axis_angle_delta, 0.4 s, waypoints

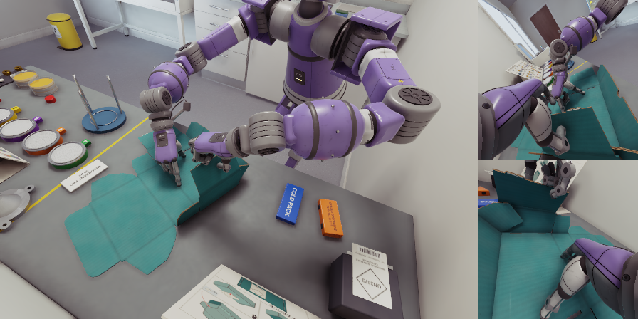R 608 -43 812, -18 17 -97, 70 72 0, 74, tips 15 -14 122, 15 107 123, 6 44 74, -10 40 66. L 589 73 926, 7 -18 -98, -34 92 -19, 31, tips 16 -15 108, 16 -79 109, 6 -44 74, -10 -40 66. Base. Camera 844 378 1378, -53 -42 -74, -68 73 8

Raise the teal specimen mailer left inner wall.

right position: -0.1 0.0 -0.9; rotation: 0.65 -0.41 -0.64 0.4; gripper: 5.9; thumb: 0.0 1.5 0.4; index: 0.0 -0.5 0.2; middle: 0.0 0.0 0.0; ring: 0.0 0.0 0.0
left position: 0.6 6.9 -0.2; rotation: -0.31 0.36 0.88 0.4; gripper: 3.1; thumb: 0.0 0.1 0.1; index: 0.0 -0.1 0.1; middle: 0.0 0.0 0.0; ring: 0.0 0.0 0.0
base: 0.0 0.0 0.0
